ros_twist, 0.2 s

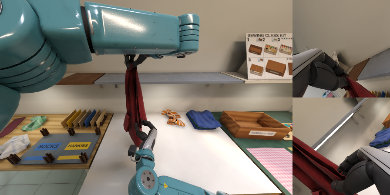R 515 31 1048, 83 56 0, 56 -83 0, 15, tips 15 32 125, 21 62 125, 4 62 126. L 573 62 1302, 42 49 -77, -51 -58 -64, 0, tips 18 -44 125, 22 -53 126, 4 -44 124. Base. Head 0 28. Camera 169 0 1367, 89 0 -46, 0 -100 0

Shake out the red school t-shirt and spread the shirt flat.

right_twist: {linear: {x: -0.007, y: -0.003, z: 0.000}, angular: {x: 0.00, y: 0.00, z: 0.00}}
right_gripper: {position: 0.014}
right_thumb: {thumb_x: 0.000, thumb_y: 0.000, thumb_z: 0.000}
right_index: {index_x: 0.000, index_y: 0.000, index_z: 0.000}
right_middle: {middle_x: 0.000, middle_y: 0.000, middle_z: 0.000}
left_twist: {linear: {x: 0.000, y: 0.000, z: 0.000}, angular: {x: 0.00, y: 0.00, z: 0.00}}
left_gripper: {position: 0.000}
left_thumb: {thumb_x: 0.000, thumb_y: 0.000, thumb_z: 0.000}
left_index: {index_x: 0.000, index_y: 0.000, index_z: 0.000}
left_middle: {middle_x: 0.000, middle_y: 0.000, middle_z: 0.000}
cmd_vel: {linear: {x: 0.000, y: 0.000}, angular: {z: 0.00}}
head: {pan: 0.00, tilt: 0.00}
